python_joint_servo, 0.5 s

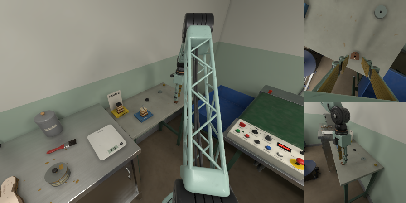R joints 49 56 76 1 49 -68, 647 -708 65, 0 2 -100, 32 -95 -2, 56. Torso joints 155. Camera 45 151 779, 59 -53 -60, -67 -74 0
arm.servo_j([0.857, 0.983, 1.325, 0.013, 0.847, -1.195])
arm.gripper.move(0.056)
torso.move(0.155)

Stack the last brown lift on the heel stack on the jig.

arm.servo_j([0.852, 0.986, 1.341, -0.005, 0.814, -1.179])
